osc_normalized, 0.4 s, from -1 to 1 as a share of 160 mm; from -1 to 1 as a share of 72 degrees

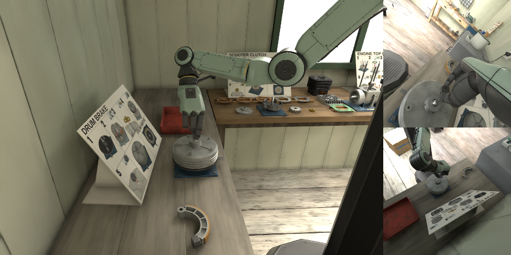R 494 -296 161, 0 -1 -100, 19 98 -1, 10, tips 19 36 148, 21 76 150, 8 54 76, -14 51 67. Camera 729 440 575, -25 -85 -45, -96 29 0

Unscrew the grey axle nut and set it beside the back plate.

[0.043, 0.219, -0.039, 0.000, 0.001, -0.349, 1.00, 0.000, 0.000, 0.000, 0.000, 0.000, 0.000, 0.000, 0.000, 0.000, 0.000, 0.000, 0.000]
